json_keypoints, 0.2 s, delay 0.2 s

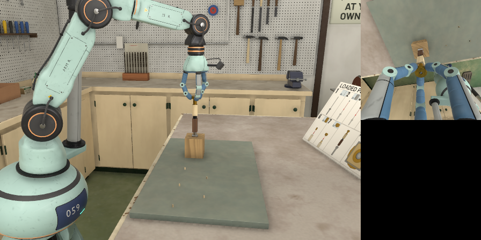R 373 347 1170, 0 0 -100, -46 -89 0, 21, tips 0 -17 146, 16 10 146, -18 9 147. Base. Camera 753 -739 1397, -36 89 -27, 93 38 0
{"arm": {"points": [372.4, 347.1, 1290.5, 382.1, 364.9, 1170.4, 363.1, 328.4, 1170.5], "thumb": [0.0, -17.1, 146.4], "index": [15.6, 9.7, 146.4], "middle": [-18.1, 9.0, 146.7]}, "base": [0.0, 0.0, 0.000]}

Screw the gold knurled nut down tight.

{"arm": {"points": [372.5, 346.4, 1290.5, 364.2, 369.5, 1170.4, 380.3, 322.7, 1170.5], "thumb": [0.0, -20.6, 146.4], "index": [19.2, 10.6, 146.4], "middle": [-20.6, 11.6, 146.6]}, "base": [0.0, -0.2, 0.000]}
